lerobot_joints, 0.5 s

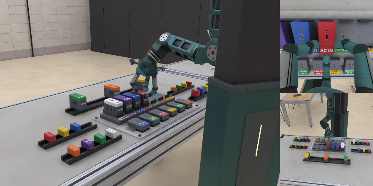R joints -18 -11 109 40 -78 104, 336 161 882, 14 7 -99, 1 -100 -7, 36, tips 0 -29 151, 26 15 151, -18 10 149. Torso joints 811. Base. Camera -704 554 1245, 89 -32 -31, -33 -94 2
{"j1.pos": -18.4, "j2.pos": -10.6, "j3.pos": 108.6, "j4.pos": 40.0, "j5.pos": -77.6, "j6.pos": 103.7, "grip.pos": 24, "thumb_x.pos": 0.0, "thumb_y.pos": -28.6, "thumb_z.pos": 150.8, "index_x.pos": 25.5, "index_y.pos": 14.7, "index_z.pos": 151.2, "middle_x.pos": -17.8, "middle_y.pos": 10.3, "middle_z.pos": 148.8, "t1.pos": 810.9, "forward.pos": 0.0, "left.pos": 0.0, "turn_left.pos": 0.0}

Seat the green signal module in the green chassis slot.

{"j1.pos": -27.8, "j2.pos": -5.6, "j3.pos": 109.7, "j4.pos": 36.0, "j5.pos": -76.3, "j6.pos": 114.9, "grip.pos": 39, "thumb_x.pos": 0.0, "thumb_y.pos": -37.2, "thumb_z.pos": 151.8, "index_x.pos": 32.8, "index_y.pos": 18.9, "index_z.pos": 152.2, "middle_x.pos": -32.0, "middle_y.pos": 18.4, "middle_z.pos": 151.8, "t1.pos": 811.0, "forward.pos": -0.2, "left.pos": 0.0, "turn_left.pos": 0.0}
